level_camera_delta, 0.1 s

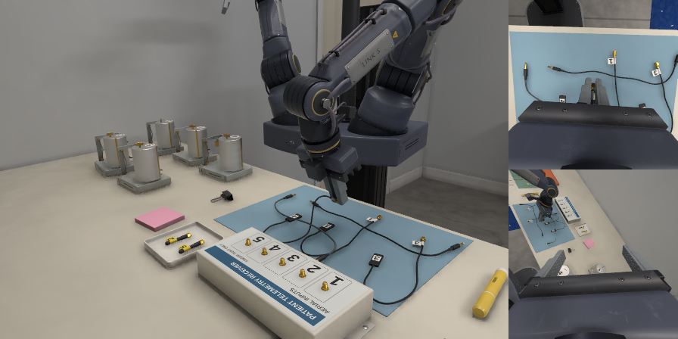R -127 -125 1022, -11 59 -80, -90 -40 -17, 110. L 157 288 675, 31 92 26, 60 2 -80, 7. Camera 346, -1 32 95, 100 4 0

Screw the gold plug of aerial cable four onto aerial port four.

R500500500500500500500 L482493474487505520493
